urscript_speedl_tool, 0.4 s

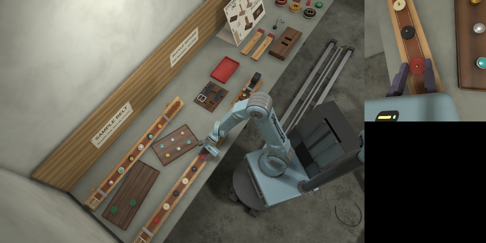R 46 1379 473, -56 64 -52, -68 -1 73, 34. Base. Camera 1419, -4 89 44, 100 5 0

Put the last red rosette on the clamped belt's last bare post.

speedl(in_tool([-0.004, 0.000, 0.003, 0.00, 0.00, 0.00]), a=5)
rq_move(150)
set_base([0.000, 0.000, 0.000])
